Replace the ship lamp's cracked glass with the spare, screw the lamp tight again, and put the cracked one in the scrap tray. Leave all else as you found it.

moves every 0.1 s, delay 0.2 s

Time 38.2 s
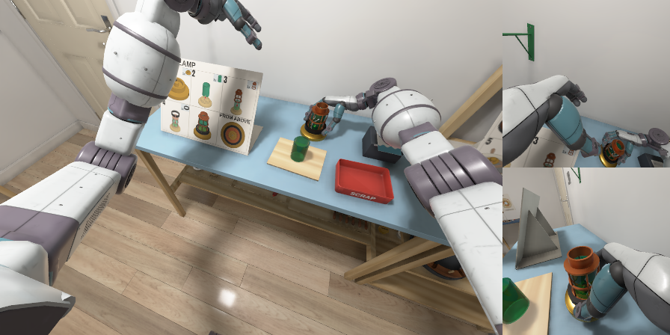C552 R568634412446579471446494584082t521507653i534609655m508610655e593580299 L500552413576564502503500400099t521502653i530382655m506382654e404600326

R500501497500515500500t501500500i500501500m500501499
R501501496500522500500t501500500i500502500m500502500e547534453
R501500495500527501500t501495500i500505500m500505500e547529449
R499500495500529501500t501493500i500506500m500505500
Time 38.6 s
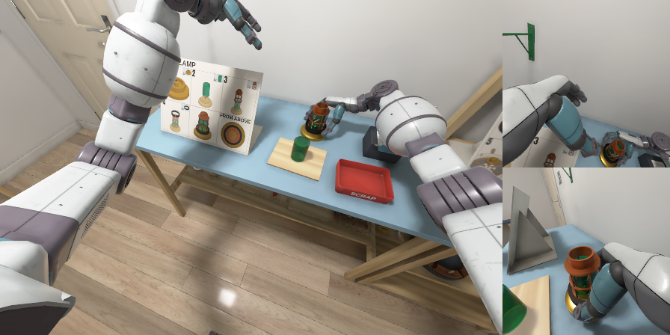C552 R568634411443579478458495591086t521505653i534610655m508611654e601586291 L500552413577564502503500400099t521502653i530382655m506382654e404600325

R499500495500530501500t500495500i500504500
R498500496501529501500t500499500m501501500e528515462
R498500496501528501500e516520467
R498500496500528500500e506524473
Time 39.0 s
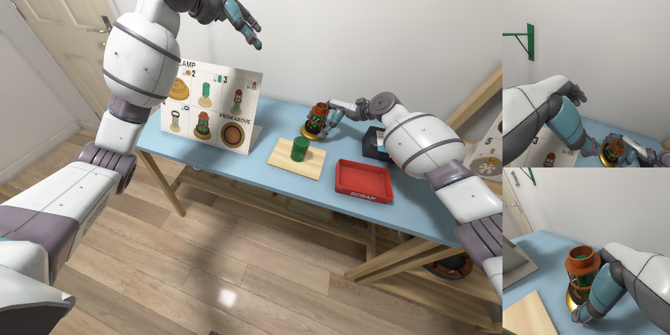C552 R568634411439579502496495600097t522499653i534616655m508616654e618595273 L500552413576564502503500400099t521502653i530382655m506382654e404600325

R498500497500528500500
R498500497500529500500
R498500498501529500500
R497501498500532499500
